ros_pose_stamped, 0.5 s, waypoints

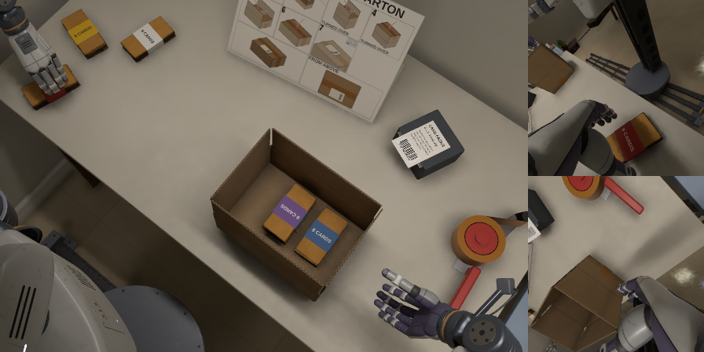R 555 -327 247, -21 96 -21, 5 -20 -98, 96, tips 15 -12 123, 21 105 125, 4 106 126, -13 107 122, -28 104 102. L 314 576 75, 1 11 -99, 11 99 11, 86, tips 15 4 125, 21 -97 126, 4 -97 125, -13 -98 122, -28 -98 106. Base. Camera 273 -303 1317, 22 25 -94, 76 -65 0
right_pose: {position: {x: 0.5547, y: -0.3266, z: 0.2469}, orientation: {x: -0.772, y: -0.083, z: 0.065, w: 0.627}}
right_gripper: {position: 0.0960}
right_thumb: {thumb_x: 0.0148, thumb_y: -0.0123, thumb_z: 0.1227}
right_index: {index_x: 0.0213, index_y: 0.1045, index_z: 0.1246}
right_middle: {middle_x: 0.0040, middle_y: 0.1059, middle_z: 0.1255}
right_ring: {ring_x: -0.0126, ring_y: 0.1068, ring_z: 0.1217}
right_little: {little_x: -0.0277, little_y: 0.1040, little_z: 0.1024}
left_pose: {position: {x: 0.3141, y: 0.5760, z: 0.0752}, orientation: {x: 0.055, y: 0.997, z: 0.053, w: 0.001}}
left_gripper: {position: 0.0861}
left_thumb: {thumb_x: 0.0150, thumb_y: 0.0040, thumb_z: 0.1247}
left_index: {index_x: 0.0206, index_y: -0.0971, index_z: 0.1258}
left_middle: {middle_x: 0.0043, middle_y: -0.0971, middle_z: 0.1253}
left_ring: {ring_x: -0.0126, ring_y: -0.0978, ring_z: 0.1216}
left_little: {little_x: -0.0276, little_y: -0.0980, little_z: 0.1057}
base: {forward: 0.0000, left: 0.0000, turn_left: 0.000}

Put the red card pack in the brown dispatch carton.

right_pose: {position: {x: 0.5546, y: -0.3266, z: 0.2471}, orientation: {x: -0.772, y: -0.083, z: 0.065, w: 0.627}}
right_thumb: {thumb_x: 0.0152, thumb_y: -0.0124, thumb_z: 0.1230}
right_index: {index_x: 0.0213, index_y: 0.1058, index_z: 0.1245}
right_middle: {middle_x: 0.0041, middle_y: 0.1062, middle_z: 0.1255}
right_ring: {ring_x: -0.0125, ring_y: 0.1070, ring_z: 0.1216}
right_little: {little_x: -0.0277, little_y: 0.1038, little_z: 0.1026}
left_pose: {position: {x: 0.3141, y: 0.5702, z: 0.0206}, orientation: {x: 0.051, y: 0.997, z: 0.053, w: 0.001}}
left_gripper: {position: 0.0684}
left_thumb: {thumb_x: 0.0150, thumb_y: -0.0070, thumb_z: 0.1247}
left_index: {index_x: 0.0206, index_y: -0.0871, index_z: 0.1258}
left_middle: {middle_x: 0.0043, middle_y: -0.0851, middle_z: 0.1253}
left_ring: {ring_x: -0.0126, ring_y: -0.0858, ring_z: 0.1216}
left_little: {little_x: -0.0276, little_y: -0.0880, little_z: 0.1097}
base: {forward: 0.0000, left: -0.0001, turn_left: 0.000}
